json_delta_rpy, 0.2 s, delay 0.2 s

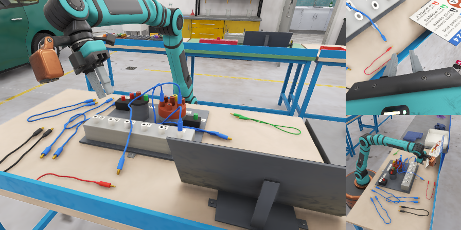R 871 -2 259, 18 48 -86, 18 84 51, 30. Base. Camera 1295 345 485, -81 -29 -50, -34 94 0

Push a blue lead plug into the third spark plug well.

{"arm": {"position": {"x": 1.1, "y": 0.1, "z": -57.4}, "rotation": {"roll": 0.4, "pitch": 0.0, "yaw": -1.7}}}
